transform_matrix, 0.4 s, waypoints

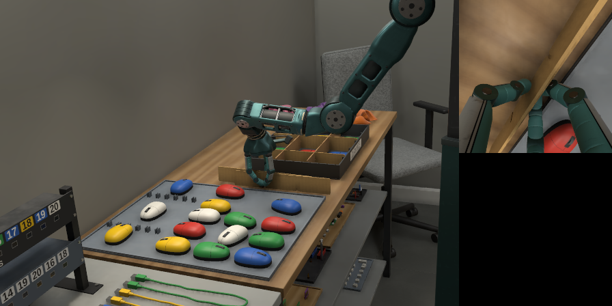R 490 136 24, -8 -1 -100, -36 93 2, 3, tips 0 -15 152, 6 4 152, -6 3 151. Base. Camera -669 1366 701, 69 -65 -32, -70 -71 -7
matrix: -0.931 -0.358 -0.075 0.490 -0.358 0.934 -0.006 0.136 0.072 0.021 -0.997 0.024; gripper: 0.003; thumb: 0.000 -0.015 0.152; index: 0.006 0.004 0.152; middle: -0.006 0.003 0.151
base: 0.000 0.000 0.000

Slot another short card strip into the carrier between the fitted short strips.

matrix: -0.931 -0.358 -0.076 0.489 -0.359 0.933 -0.006 0.136 0.073 0.021 -0.997 0.022; gripper: 0.000; thumb: 0.000 -0.011 0.150; index: 0.004 0.003 0.150; middle: -0.005 0.003 0.150
